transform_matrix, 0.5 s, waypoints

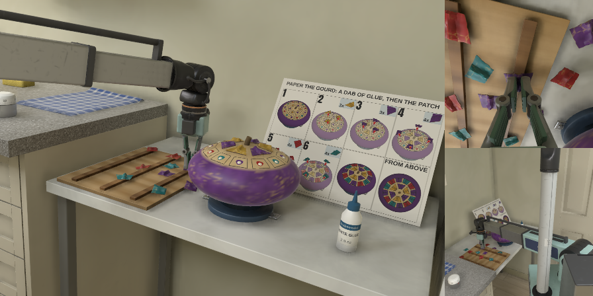R 637 578 834, 0 0 -100, 97 -24 0, 6. Base. Camera 683 -514 1215, 3 96 -29, 100 -1 8
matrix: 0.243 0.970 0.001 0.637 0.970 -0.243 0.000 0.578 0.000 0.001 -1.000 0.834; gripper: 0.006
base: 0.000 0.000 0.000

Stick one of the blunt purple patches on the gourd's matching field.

matrix: 0.231 0.972 -0.031 0.677 0.961 -0.233 -0.150 0.556 -0.153 0.005 -0.988 0.935; gripper: 0.000
